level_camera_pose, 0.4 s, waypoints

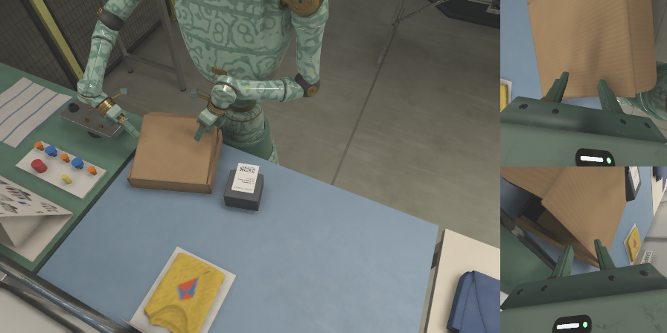R -446 940 785, 62 69 -38, 47 -71 -52, 40. L -193 914 762, -47 87 -12, 42 34 84, 55. Base. Camera 1060, -2 83 56, 100 3 0
R388735446562569462547429448040 L452729440453587488542534584055 B500500500

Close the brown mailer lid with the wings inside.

R386731448559571461544431442040 L452729441453587488542534584055
